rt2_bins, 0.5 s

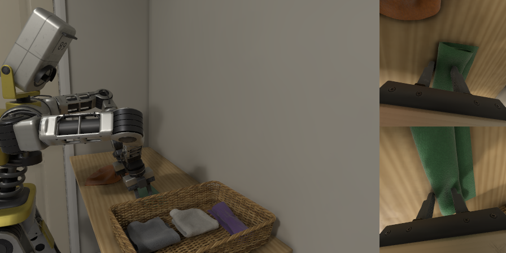R 440 -100 21, 26 2 -97, 97 5 26, 38. L 425 65 23, 26 1 -97, 96 5 26, 39. Base. Camera 181 -1028 532, 43 88 -21, 90 -43 4

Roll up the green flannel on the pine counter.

0 126 128 128 128 128 128 215 126 128 128 128 129 128 215 128 128 128
